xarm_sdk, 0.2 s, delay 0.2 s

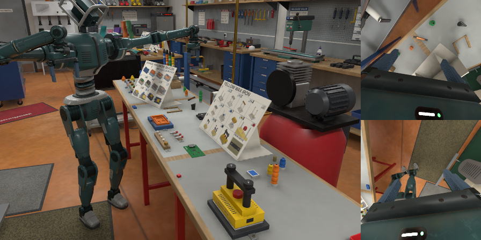R 358 -333 332, 0 0 -100, 0 -100 0, 110. L 403 625 297, -2 0 -100, 13 -99 -1, 110. Base. Camera 1647 -1021 622, -60 72 -36, 77 64 -1
right.set_servo_cartesian([357.9, -332.5, 332.2, -179.9, 0.0, -0.1])
right.set_gripper_position(850)
left.set_servo_cartesian([403.0, 625.4, 296.7, -179.6, 0.8, 7.4])
left.set_gripper_position(850)
base.move(0.0, 0.0, 0.0)

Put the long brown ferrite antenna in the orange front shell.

right.set_servo_cartesian([357.7, -333.0, 332.1, -179.9, 0.0, -0.1])
left.set_servo_cartesian([402.8, 624.9, 297.2, -179.6, 0.8, 7.4])
base.move(-6.2, 12.8, -0.9)
